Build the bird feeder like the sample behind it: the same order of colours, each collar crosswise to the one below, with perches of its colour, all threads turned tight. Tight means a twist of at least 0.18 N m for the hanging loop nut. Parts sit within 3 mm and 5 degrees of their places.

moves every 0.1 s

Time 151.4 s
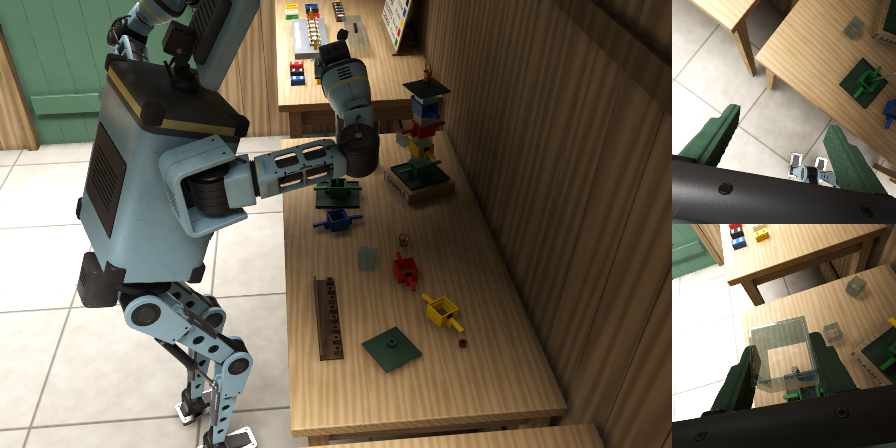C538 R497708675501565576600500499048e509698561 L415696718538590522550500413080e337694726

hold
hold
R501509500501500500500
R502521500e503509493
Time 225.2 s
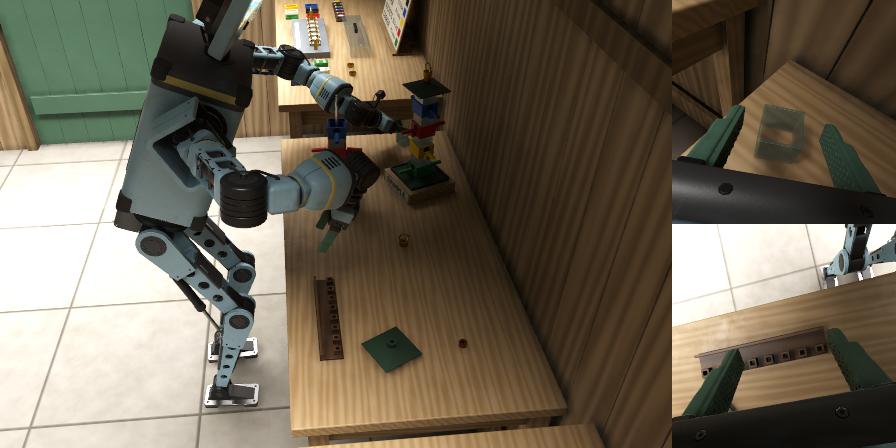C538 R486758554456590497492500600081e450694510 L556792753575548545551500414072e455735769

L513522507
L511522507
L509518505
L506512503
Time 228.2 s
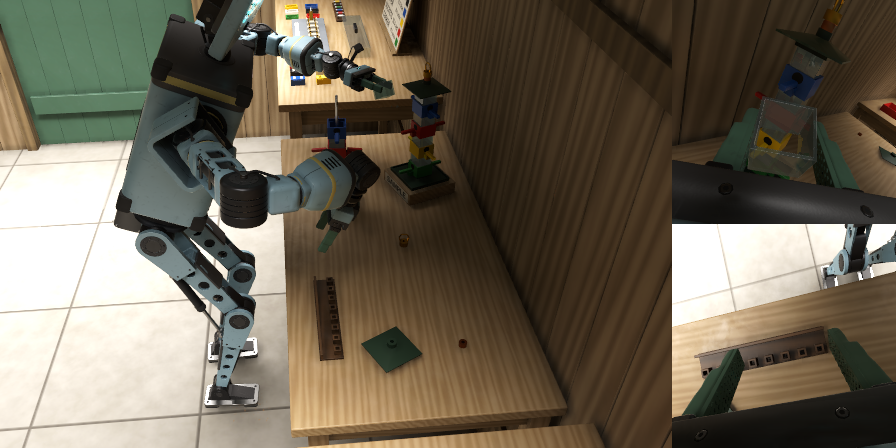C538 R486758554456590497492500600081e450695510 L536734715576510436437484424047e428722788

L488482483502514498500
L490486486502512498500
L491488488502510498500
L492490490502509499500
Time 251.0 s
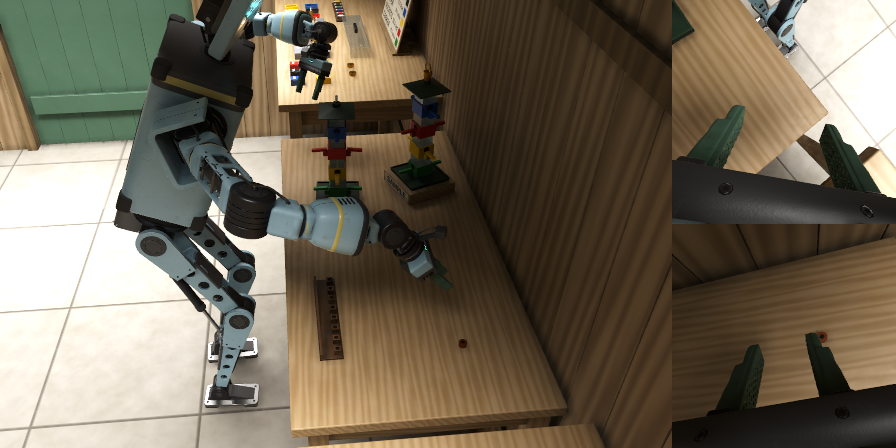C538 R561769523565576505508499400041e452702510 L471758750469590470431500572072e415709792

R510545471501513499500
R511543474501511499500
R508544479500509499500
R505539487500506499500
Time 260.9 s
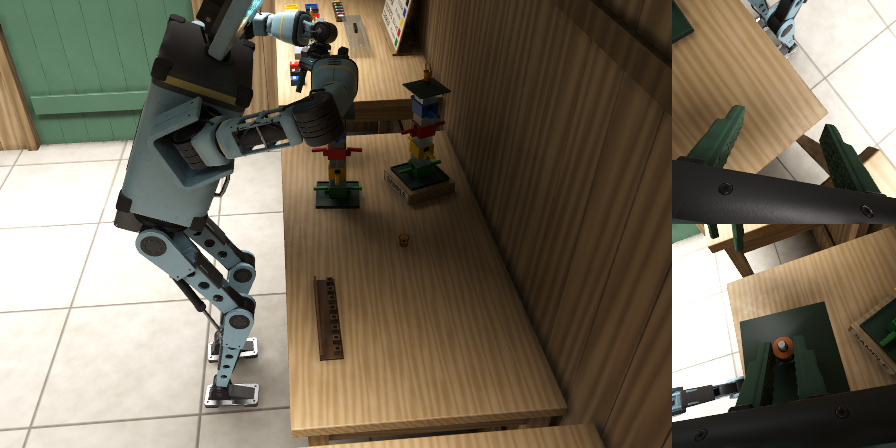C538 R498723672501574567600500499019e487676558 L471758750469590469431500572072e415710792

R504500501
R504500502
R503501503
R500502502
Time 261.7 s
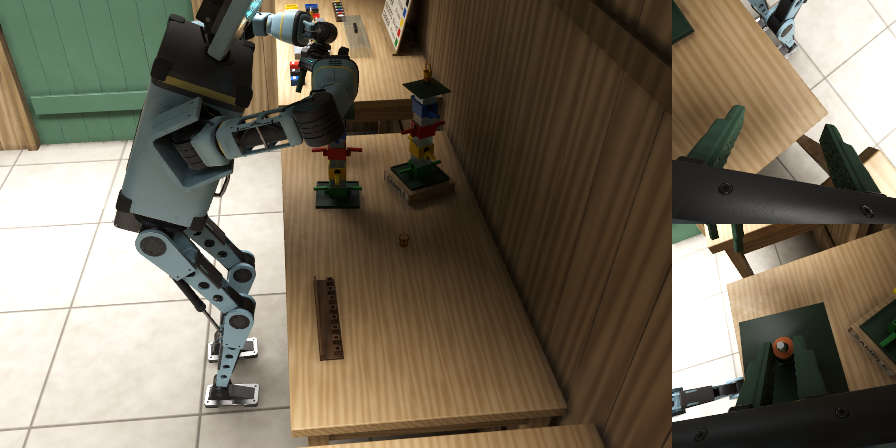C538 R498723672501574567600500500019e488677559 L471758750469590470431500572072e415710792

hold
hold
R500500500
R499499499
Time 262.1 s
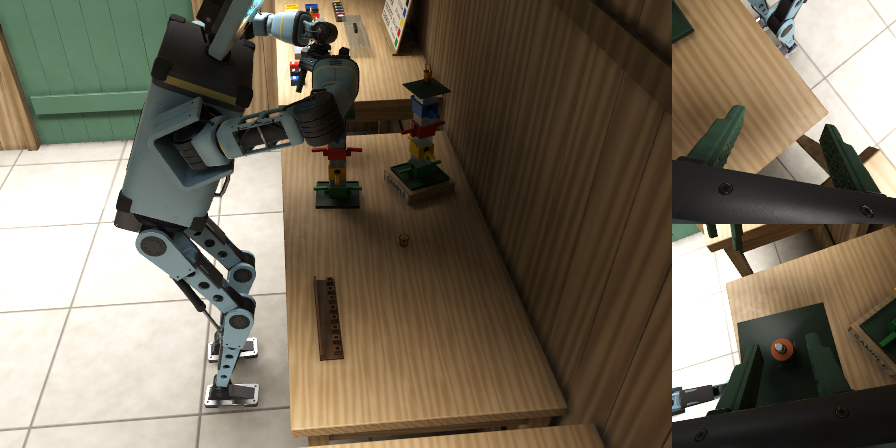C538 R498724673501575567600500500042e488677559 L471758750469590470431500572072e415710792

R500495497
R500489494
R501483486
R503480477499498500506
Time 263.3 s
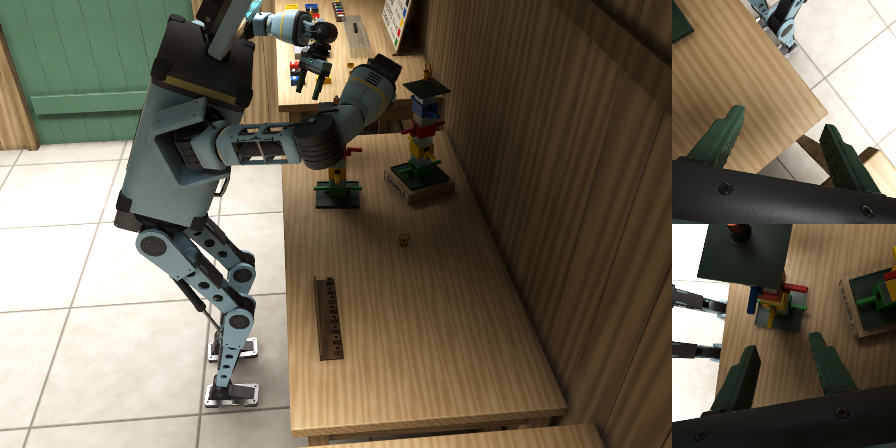C538 R518726640480587544591500542048e488687551 L471758750469590470431500572072e415709792

R527536472490479494500
R525540474490480493500e507511512
R523543477491481492500e505511509
R521544479492481492500e506513510
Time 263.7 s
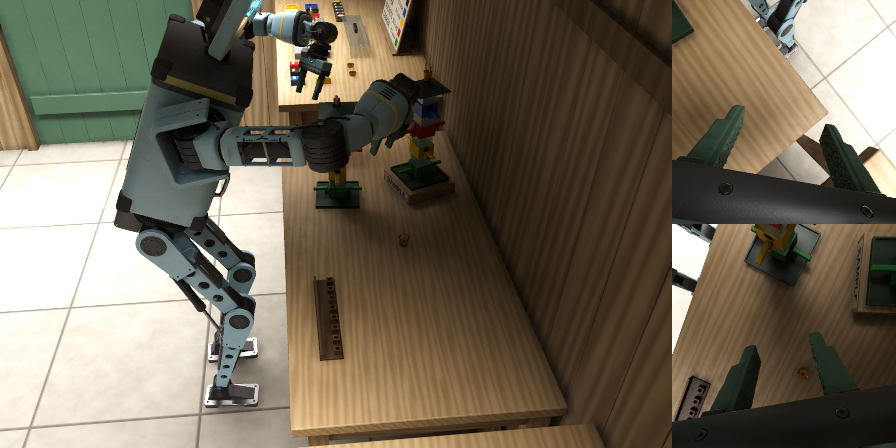C538 R529743629478595524574500567048e491692556 L471758750469590470431500572072e415709792

R520545480493481492500e505514508
R520546480494481492500
R520546480495482491500
R520545482495482490500
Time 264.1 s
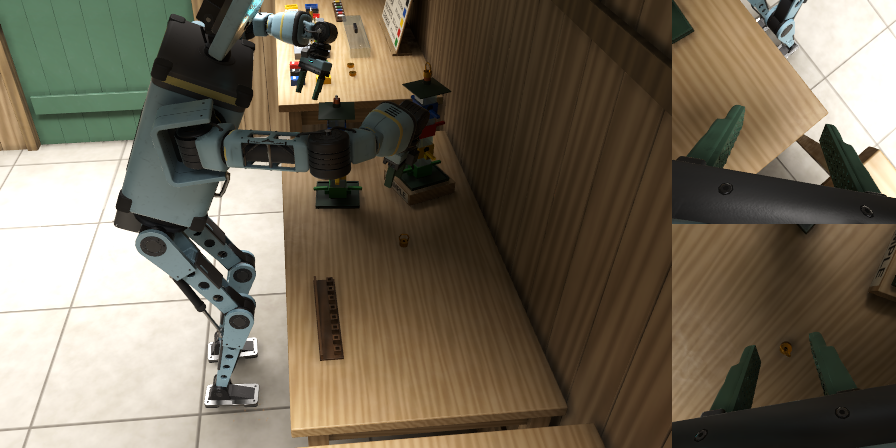C538 R537763619485598509551500586048e493700559 L471758750469590470431500572072e415710792

R520545482495481490500
R520545483496482491500
R516544486498486492500
R512542490499490494500
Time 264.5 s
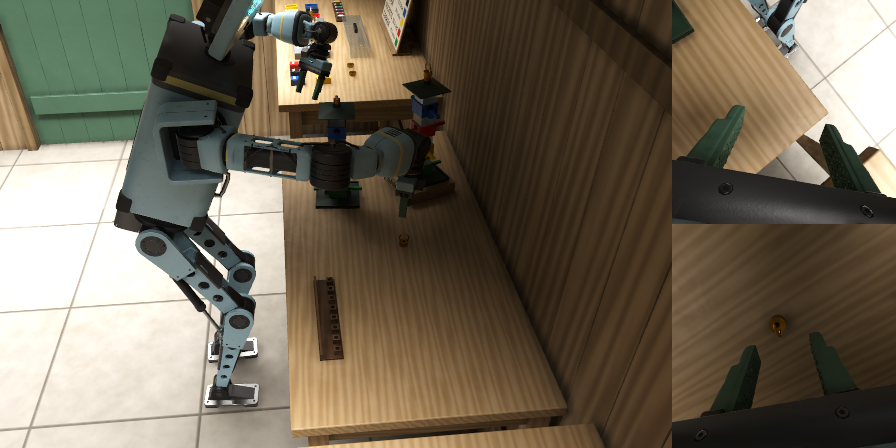C538 R545783612497600501527500596048e493709560 L471758750469590470431500572072e415710792

R507534494499494496500
R503525498
R501513500
R500504500
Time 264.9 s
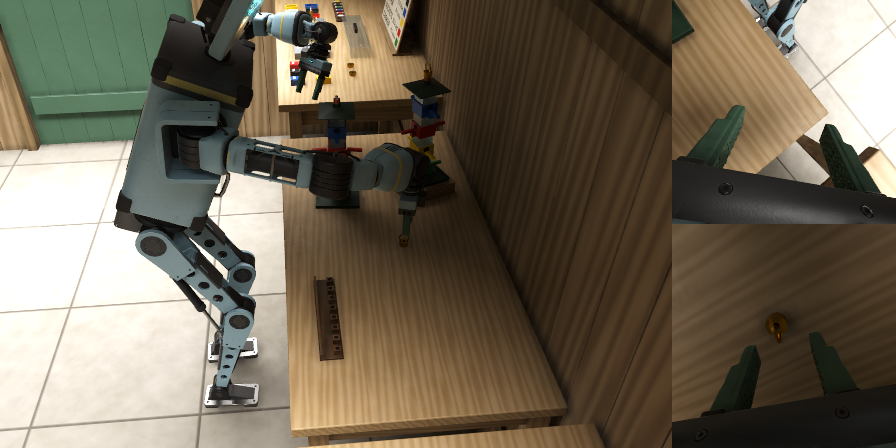C538 R547795610500600500521500598048e493715561 L471758750469590470431500572072e415710792

hold
hold
R498506499500496500500
R497514497500493500500
R496521496500492500500e499507500
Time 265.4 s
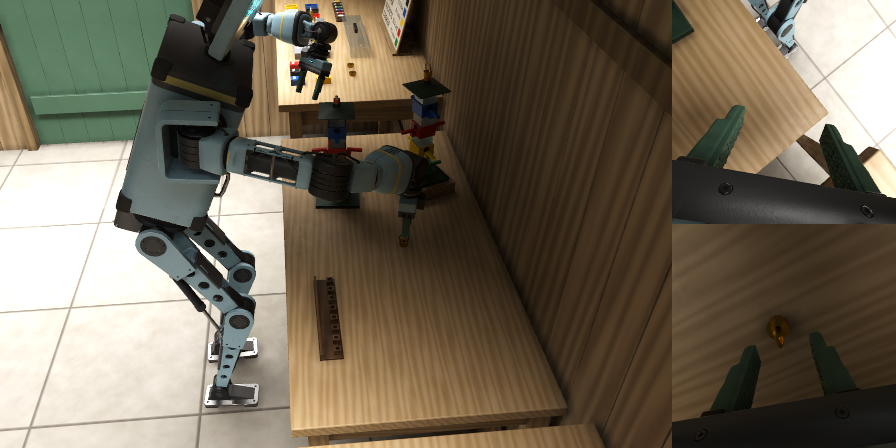C538 R546798610500600500516500599048e493716561 L471758750469590470431500572072e415710792

R496523496500492500500
R497521498500494500500
R499519499
R500513500
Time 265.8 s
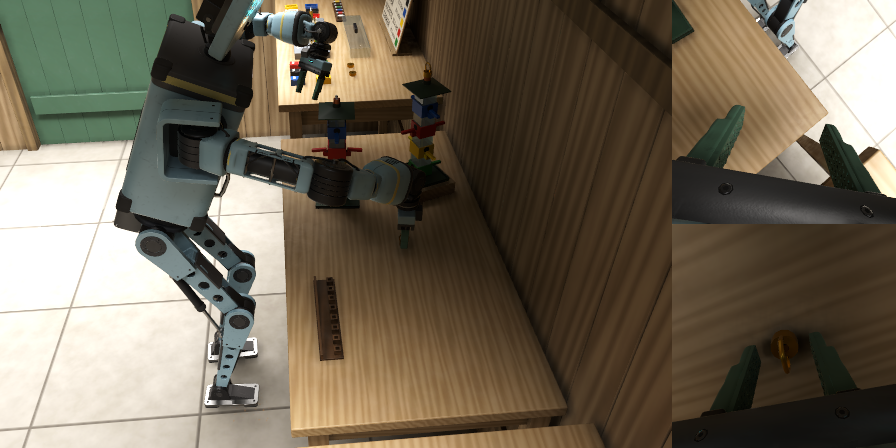C538 R545807609500600500508500600048e493720562 L471758750469590470431500572072e415710792

R500507500
hold
hold
R500500500500500500460
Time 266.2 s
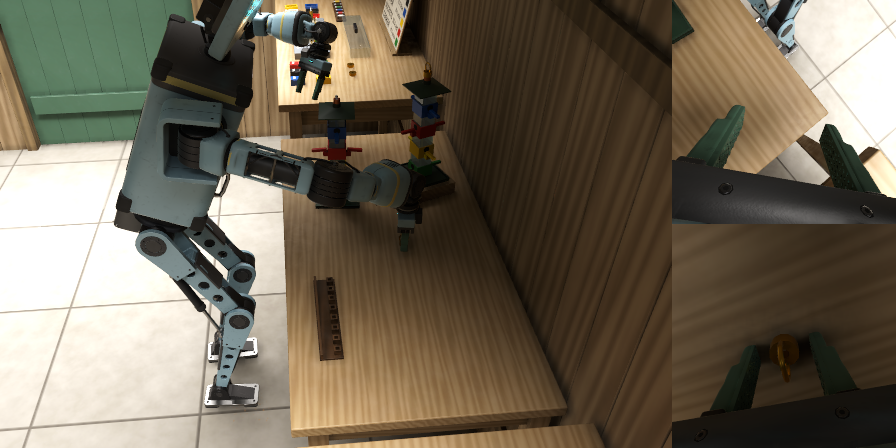C538 R545809609500600500508500600048e493721562 L471758750469590470431500572072e415710792

R500500500500500500460
R500500500500500500460
R500500500500500500469
hold
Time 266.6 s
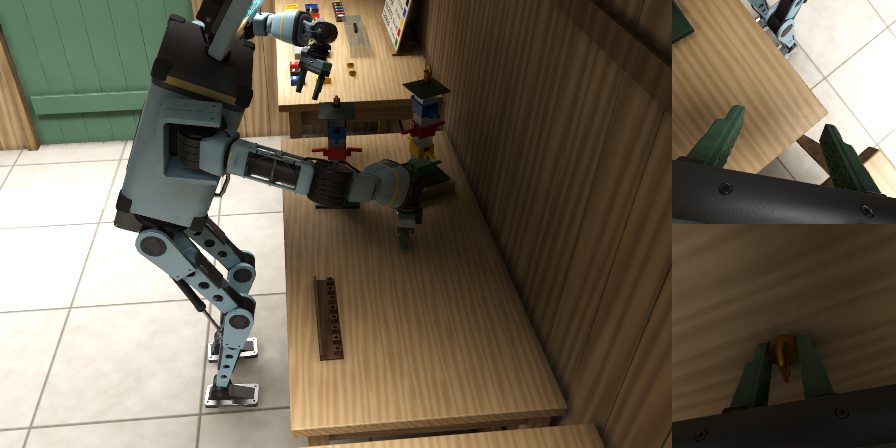C538 R545809609500600500508500600025e493722562 L471758750469590470431500572072e415710792

hold
R500498500
R500489500
R500477500
R498462503
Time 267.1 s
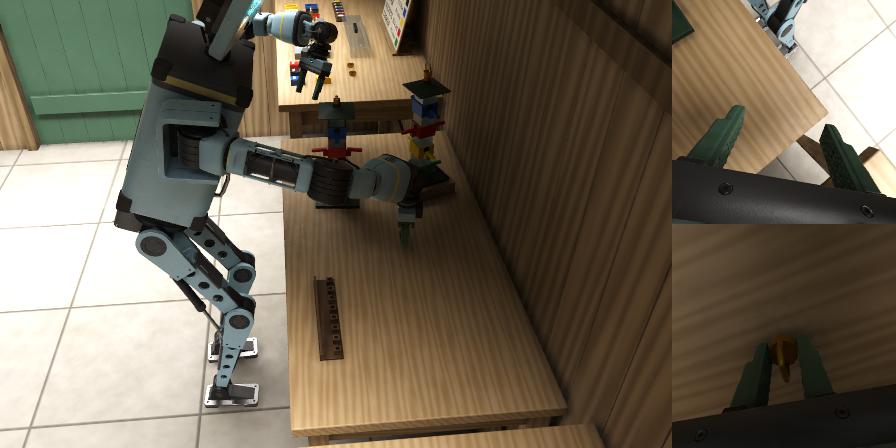C538 R545802609500600500508500600025e493719561 L471758750469590470431500572072e415710792

R495452506
R491448511500499500500
R487449516500498500500
R486450517e500472499
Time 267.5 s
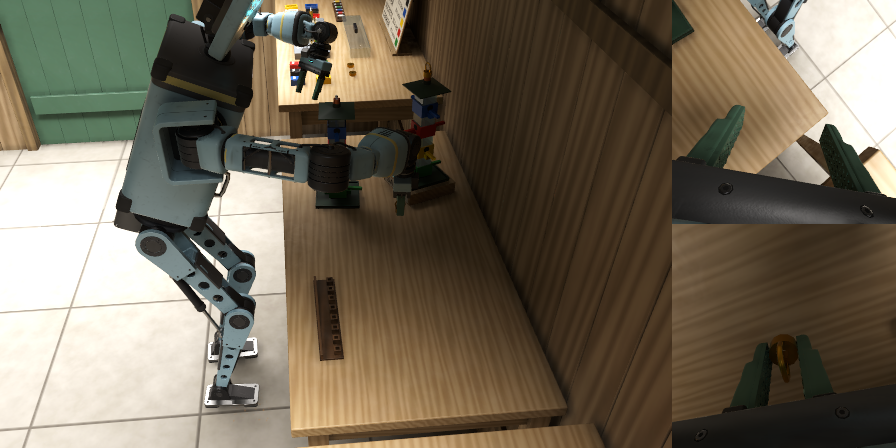C538 R541779614501600500506500600025e493707557 L471758750469590469431500572072e415710792

R485450518500499501500e500471502
R485451518e500473505
R486451518500498501500
R486450518500498500500
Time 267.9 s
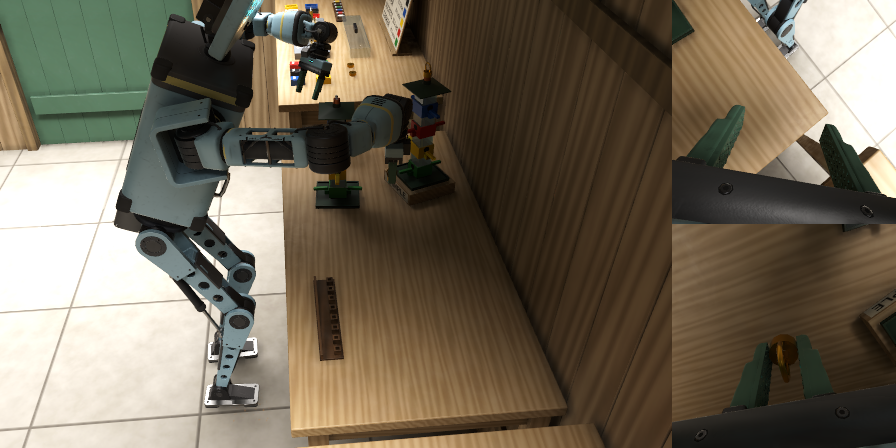C538 R535757622500600500504500600025e492695558 L471758750469590470431500572072e415710792

R485451519
R484451521500499500500
R482453522
R480457525500498500500e497474517 Le500500500
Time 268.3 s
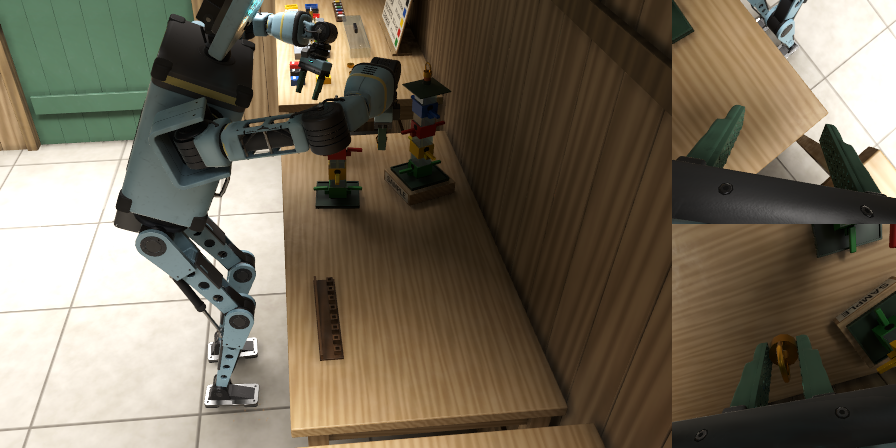C538 R528736632500600500503500600025e491685563 L471758750469590470431500572072e415710792

R478460528
R476463532500499501500
R474467534500499501500
R472472536
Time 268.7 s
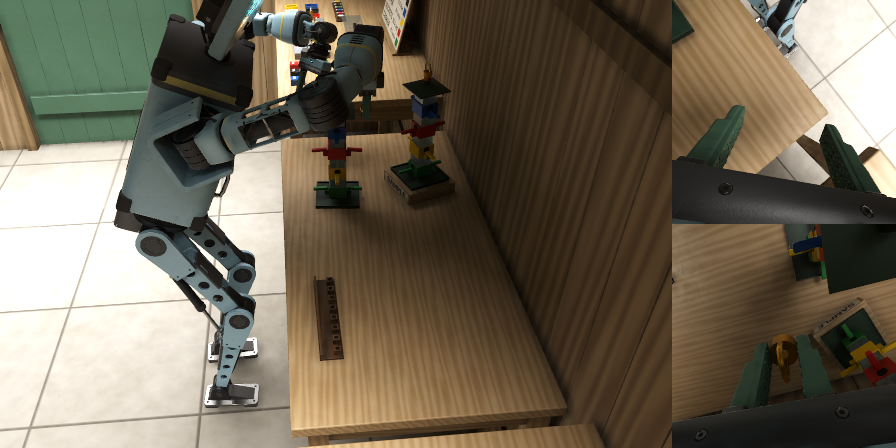C538 R517720647500600500501500600025e490675573 L471758750469590470431500572072e415710792

R470476537500499500500
R466483535500498500500
R465489531e493485524
R469496523e494489517
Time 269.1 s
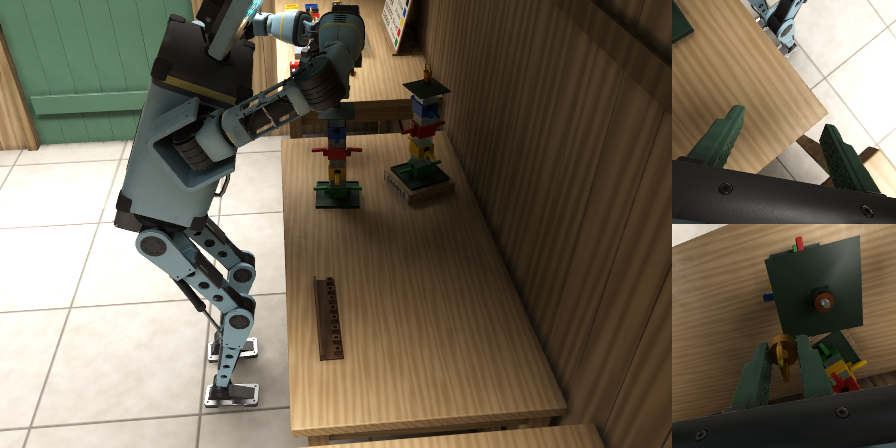C538 R502713662500600500499500600025e488668585 L471758750469590470431500572072e415710792

R476500514500500500500
R487502506
R497500502
hold
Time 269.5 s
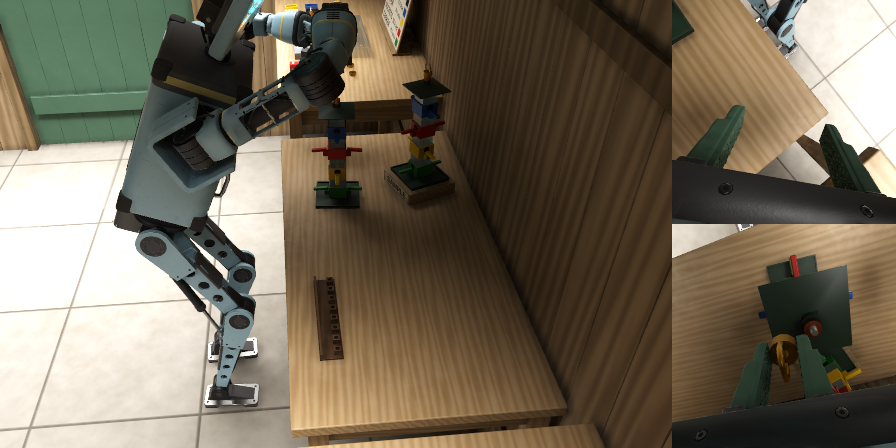C538 R497714664500600500499500600025e487667588 L471758750469590470431500572072e415710792

hold
R501502507
R501504514
R501505518
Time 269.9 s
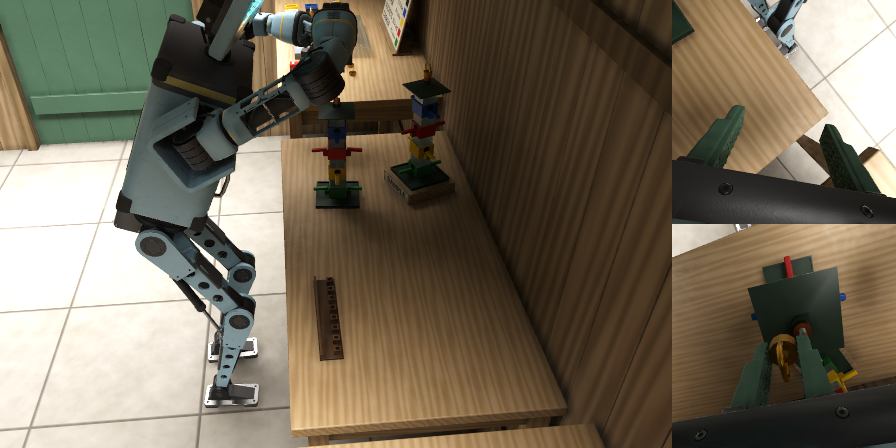C538 R498715668500600500499500600025e487667591 L471758750469590470431500572072e415710792

R502506517
R501507511
R500507505
R500507501
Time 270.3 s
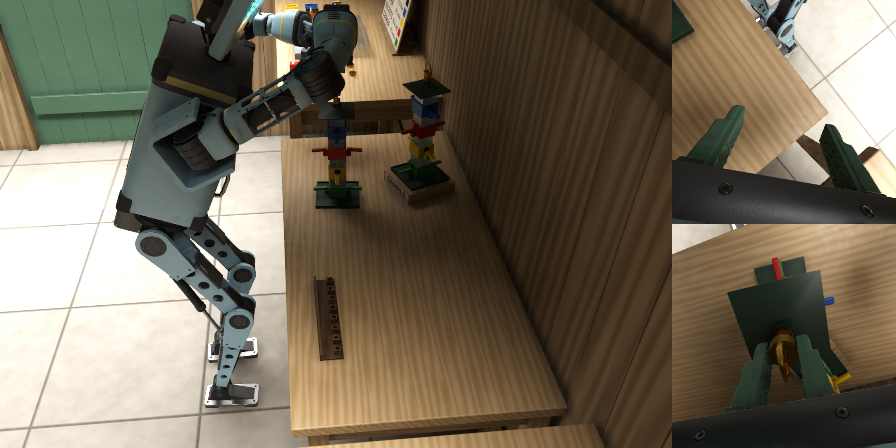C538 R498718672500600500499500600025e487669596 L471758750469590470431500572072e415710792

R500507499
R501507499
R501507500
R500505500
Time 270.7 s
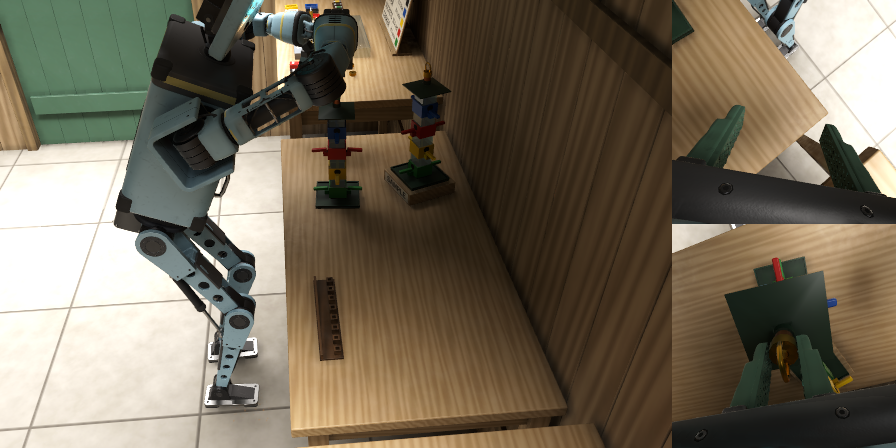C538 R498720672500600500499500600025e488671596 L471758750469590470431500572072e415710792

hold
hold
R501503500500500500523 L502493493502495501476
R501501500 L505485485504489502500e508497499
R500494500 L508476477505482504500e514493498
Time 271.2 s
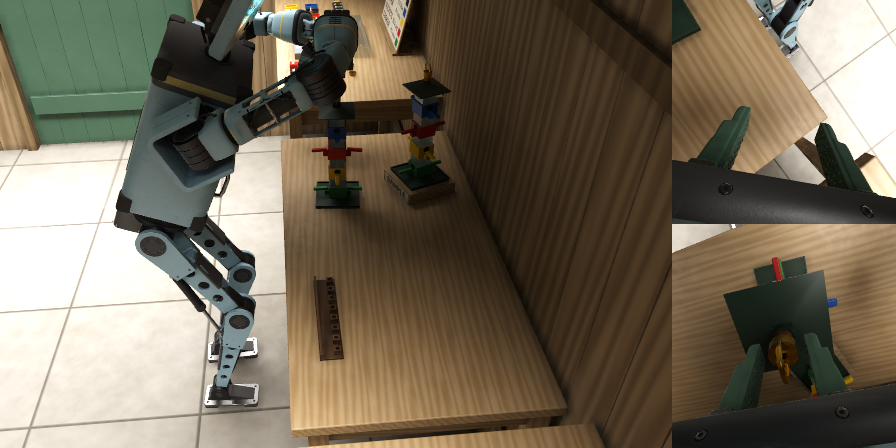C538 R498721672500600500499500600046e488671596 L472755747470591470425497566055e417709792

R499485500 L509468470506477505500e518495497
R499477497 L510465466507475505500e524496495
R499472493500501500500 L511466466508474506500
R499477485500502500500 L512466465508472507500
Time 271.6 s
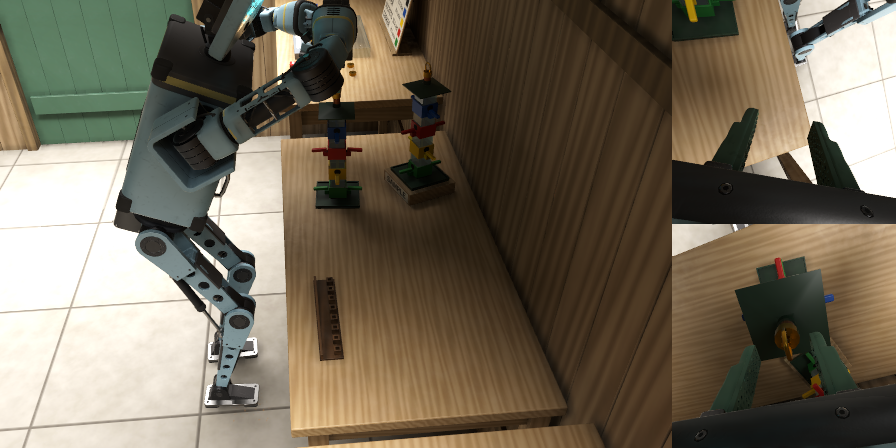C538 R498712671500600500500500600048e486667595 L476740733474592470407485534048e427707790

R499485476500504500500 L512467465509472507500
R498492464500506500500e498491466 L512468465509472506500
R497497455500507500500 L512468464509471505500
R497498450500508500500 L512469464510470505500
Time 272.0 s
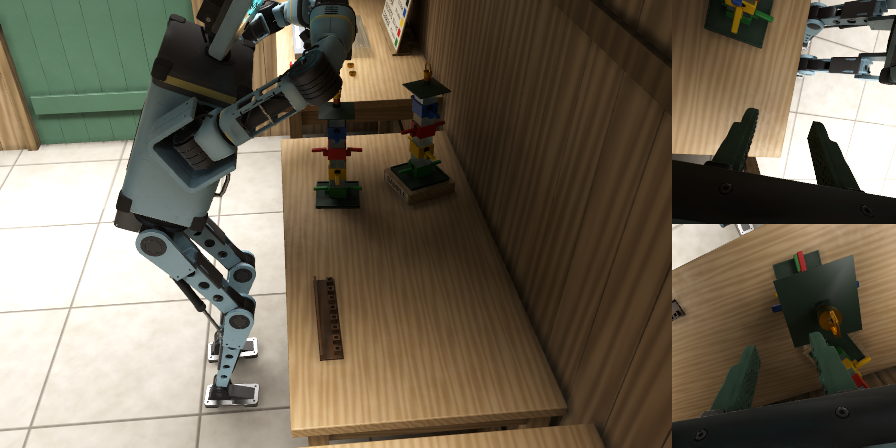C538 R497707656500600500508499600048e485663580 L482726717479594472404475489048e442701784

R497499449499509500500 L512472465510470505500
R497500449499509500500 L513474465510470505500e531474476
R496502449500508501500 L513475466510469504500e528471474
R496505449500509501500e486507451 L512476466510469502500e525471472
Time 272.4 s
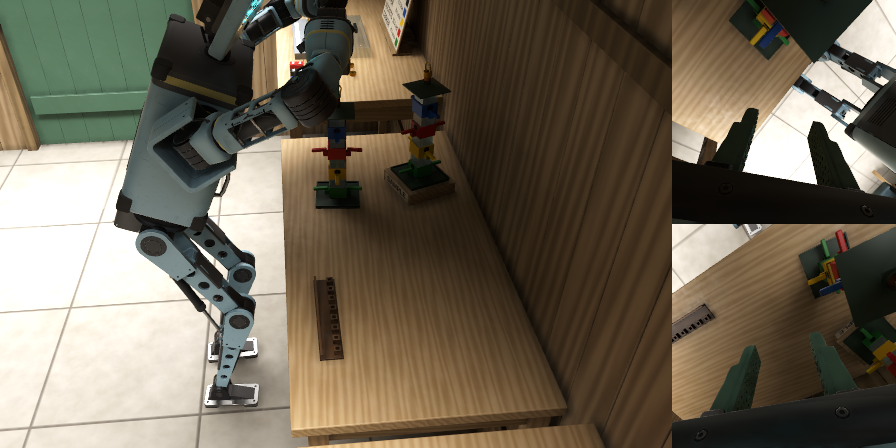C538 R495707634500600501521499598048e482665558 L487714701484596479421475444048e456690773

R497509449499509500500e483509453 L512478466510469501500e523471471
R497512451499509500500e482512455 L512480467509469500500e519470469
R497516452500509500500e481517456 L512482468509469500500
R498520454500509500500e479519458 L512482468509469498500
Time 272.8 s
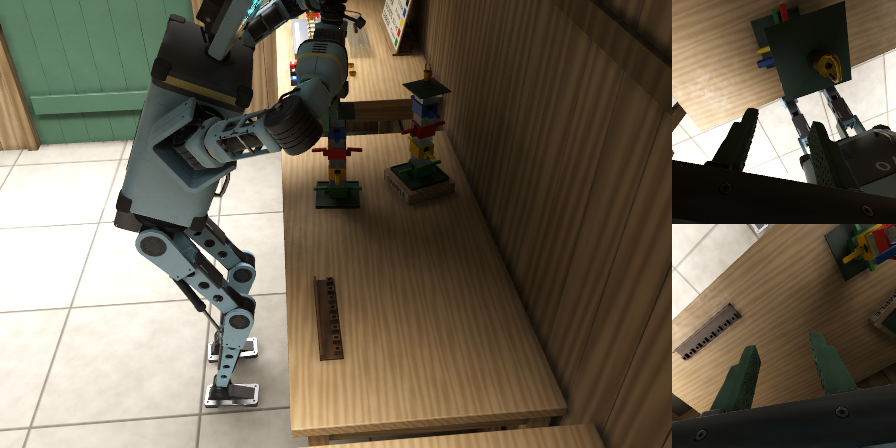C538 R494713611500600500535499594048e473671538 L492705687491599488456485411048e465677758

R497525455500509500500e478522461 L511484469508470497500
R497527457499509500500e477524463 L510486473507474497500
R497529459499509500500e476526466 L508491478506478498500
R498532460500508501500e473526468 L506502485504484498500
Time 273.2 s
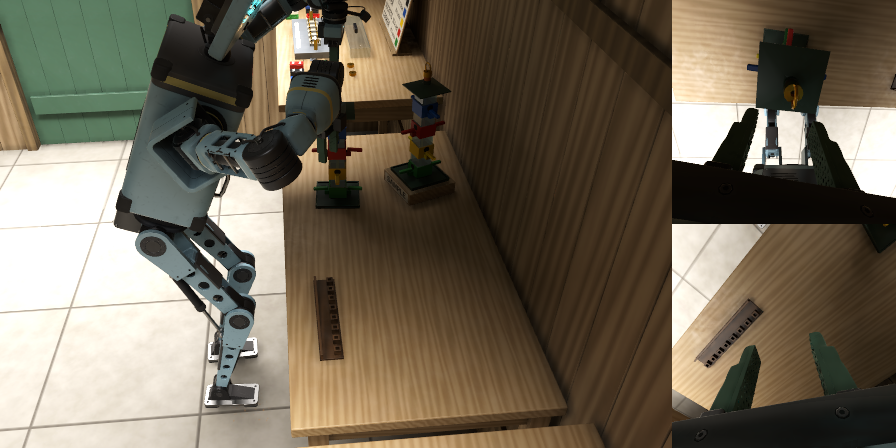C538 R492725592500600500547500588048e463682521 L497699675498600498495497400048e469666744

R498532462500508500500 L504510491503490498500
R498534463499509500500 L502517496502495500500
R498534462500509500500 L501518499500498500500
R498534462500508500500 L500511500
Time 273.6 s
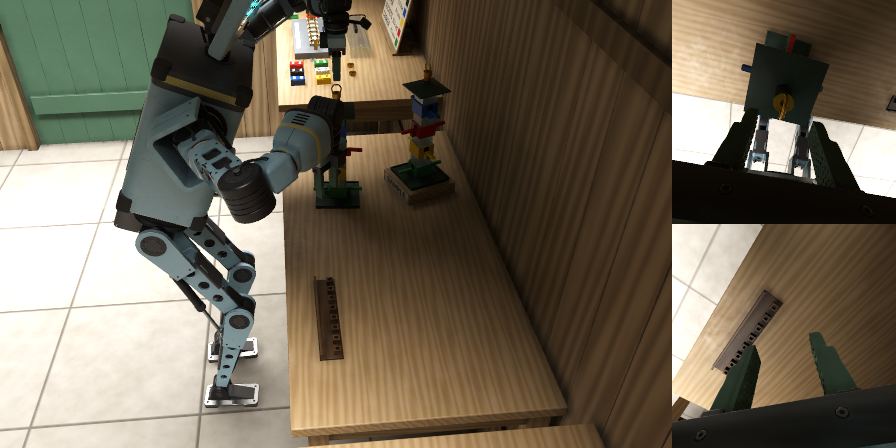C538 R491740575500600501558500581048e450693510 L498705672500600500505500400048e470667742

R497534462500508500500 L500504500
R498533462500508500500
R498532464500508500500
R498525472499507500500
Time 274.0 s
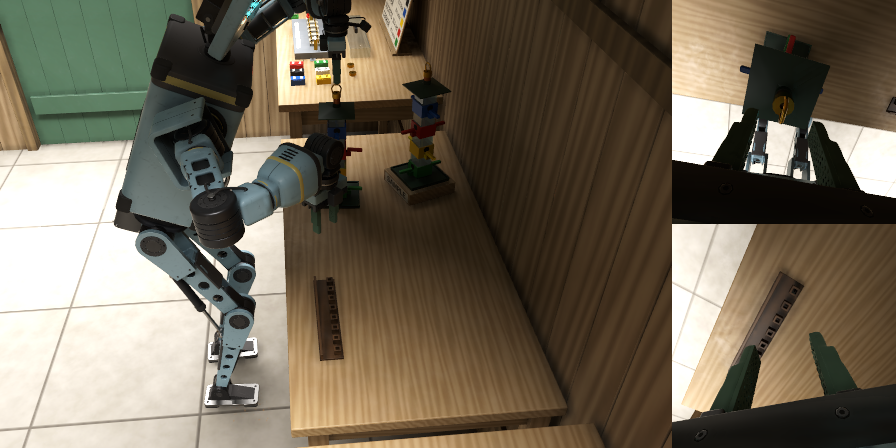C538 R489754558500600501568500573048e435703503 L498706672500600500505500400048e470667742

R499517481499505500500
R500508491
hold
R500500500
hold
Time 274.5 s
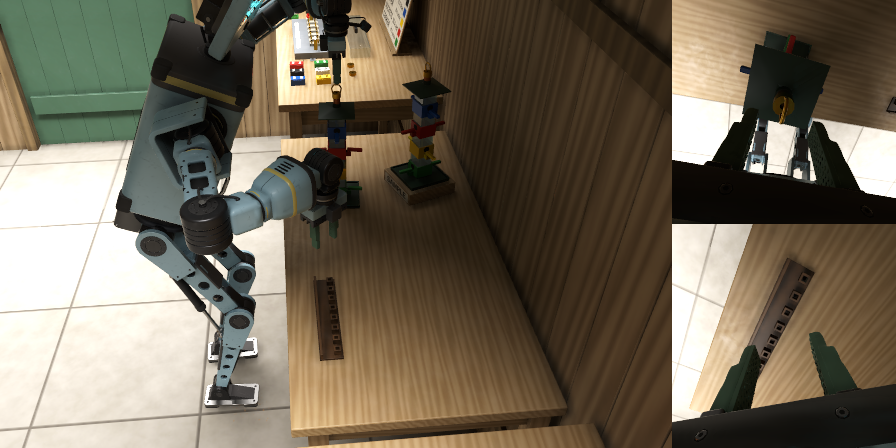C538 R489759553500600500571500570048e431705502 L498706672500600500505500400048e470667742

L499501500500499500500
L499509500500496500500
L500518500500492501500
L500525500500485501500
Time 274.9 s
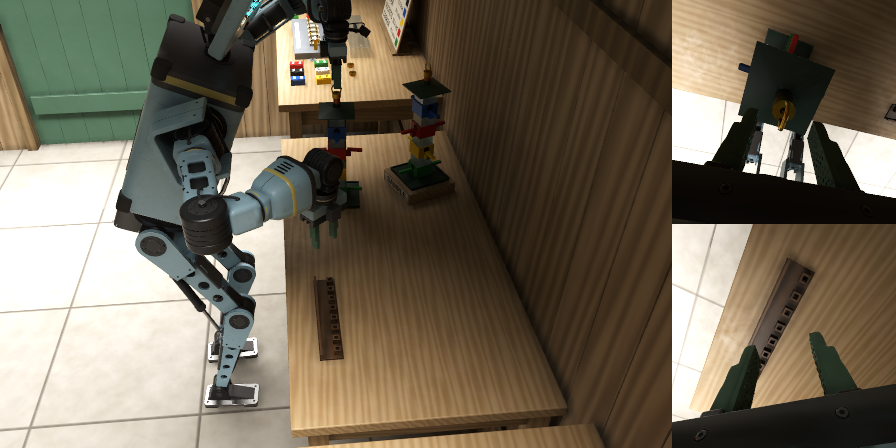C538 R489759553500600500571500570048e431705502 L498711672499600500514500401048e471669743

L500526500500480500494
L500520500500479500500
L500513500500479500500
L500507500500477500500
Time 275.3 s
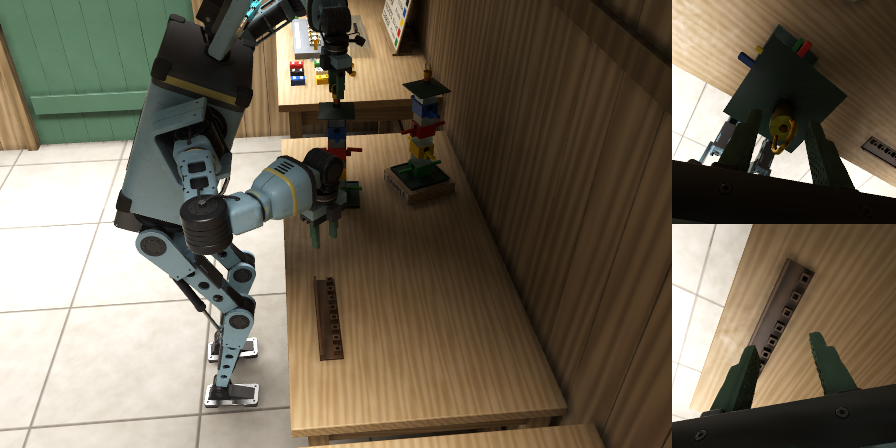C538 R489759553500600500571500570048e431705502 L498719672500600500545500411042e471671744

L500503500500478500460
L500501500500487500460
L500500500500496500472
hold
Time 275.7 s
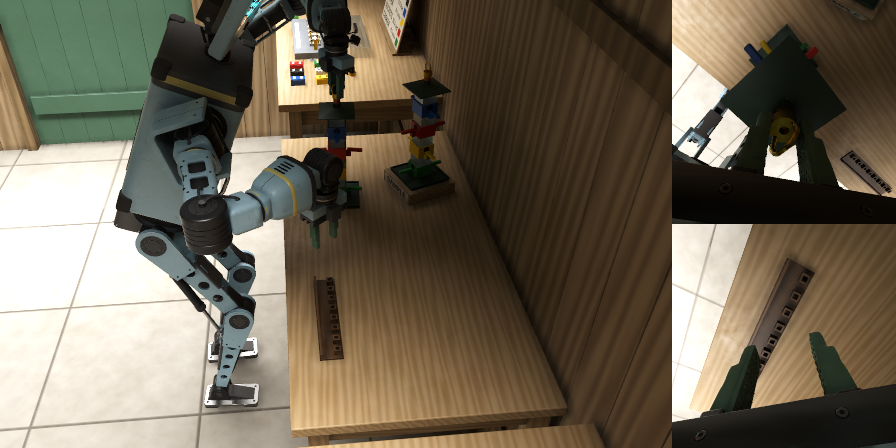C538 R489759553500600500571500570048e431705502 L498720672500600500559500420024e471670744

L500500499500502500500
L500501500500510500500
L500502500500521500500
L500502500500535500500e503506500
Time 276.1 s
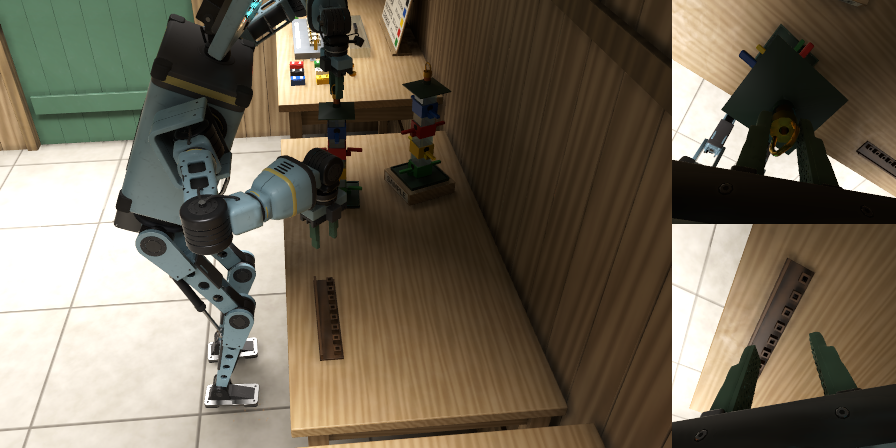C538 R489759553500600500571500570048e431705502 L497720672500600500540500408024e471671744

L500502500500546500500
L500502500500552499500
L500502500500553499500
L500502500500553500500
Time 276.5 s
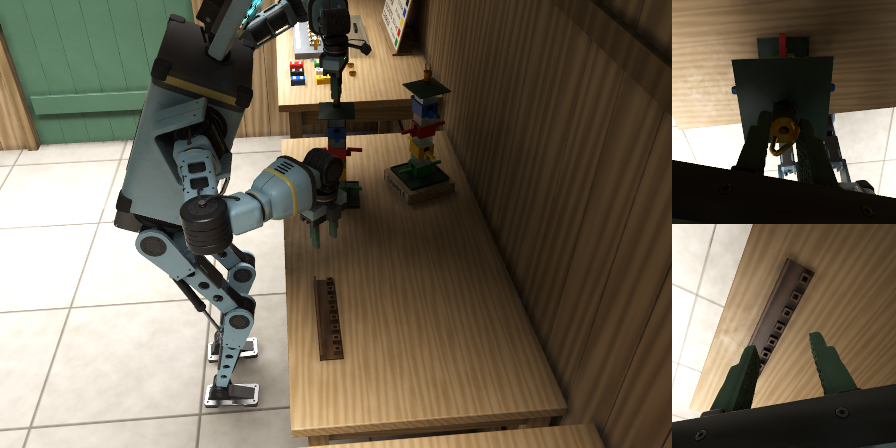C538 R489759553500600500571500570048e431705502 L497720672500600500465500406024e473675744

L500502500500553500500e505512500
L500502500499553500500
L500502500499554500500
L500502500500554500500e504510499
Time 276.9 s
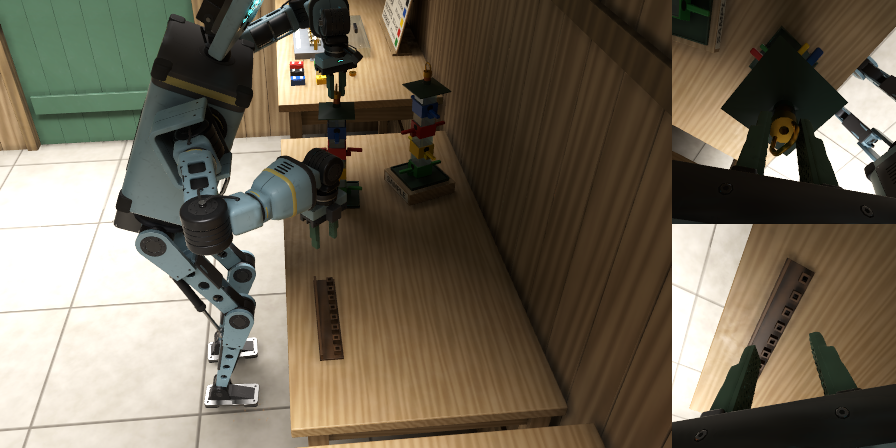C538 R489759553500600500571500570048e431705502 L497720672500600500408500460024e475681744

L500502500500553500500
L500502500500553500500
L500502500500554500500e501501500
L500502500500554500500e499497501
